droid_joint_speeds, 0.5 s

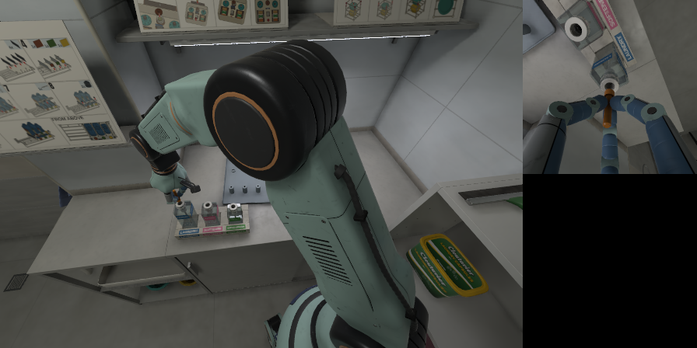R joints -32 27 95 0 43 -72, 474 308 1040, 14 14 -98, -24 97 10, 4, tips 0 -12 146, 8 4 146, -8 4 146. Torso joints 312. Base. Camera 41 181 1561, 61 -24 -76, -37 -93 0

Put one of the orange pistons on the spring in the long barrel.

[-0.04, 0.03, 0.02, -0.11, -0.05, 0.10, 1.00, 0.000, 0.000, 0.000, 0.001, -0.003, 0.002, 0.000, 0.000, 0.000, 0.000, 0.000, 0.000, 0.000]
